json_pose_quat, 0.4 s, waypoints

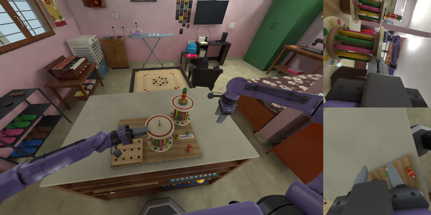R 487 -399 183, 0 0 -100, -94 34 0, 50. L 436 20 212, 15 -99 0, 0 0 100, 8. Base. Camera 131 -12 661, 71 -10 -70, -14 -99 0
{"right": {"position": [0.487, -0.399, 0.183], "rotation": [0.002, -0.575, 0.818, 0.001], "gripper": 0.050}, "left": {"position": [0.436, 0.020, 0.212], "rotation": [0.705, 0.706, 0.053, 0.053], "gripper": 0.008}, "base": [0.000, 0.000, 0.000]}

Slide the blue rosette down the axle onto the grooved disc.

{"right": {"position": [0.488, -0.392, 0.190], "gripper": 0.076}, "left": {"position": [0.435, 0.029, 0.212], "rotation": [0.705, 0.705, 0.053, 0.054], "gripper": 0.024}}
